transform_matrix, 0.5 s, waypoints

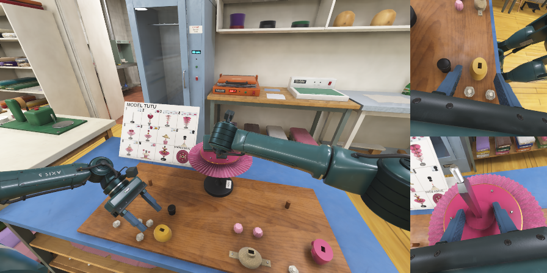R 608 125 204, 75 18 -64, 24 -97 0, 52. L 365 283 72, -6 -76 -65, -100 8 0, 61. Base. Camera 116 28 527, 83 27 -49, 30 -95 0
right matrix: 0.623 0.239 0.745 0.608 0.156 -0.971 0.181 0.125 0.767 0.004 -0.642 0.204; gripper: 0.052
left matrix: -0.048 -0.997 -0.063 0.365 -0.645 0.079 -0.760 0.283 0.763 0.005 -0.647 0.072; gripper: 0.061
base: 0.000 0.000 0.000

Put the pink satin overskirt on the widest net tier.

right matrix: 0.628 0.238 0.741 0.606 0.157 -0.971 0.179 0.126 0.762 0.004 -0.647 0.195; gripper: 0.067
left matrix: -0.036 -0.998 -0.050 0.363 -0.646 0.062 -0.761 0.274 0.763 0.005 -0.647 0.065
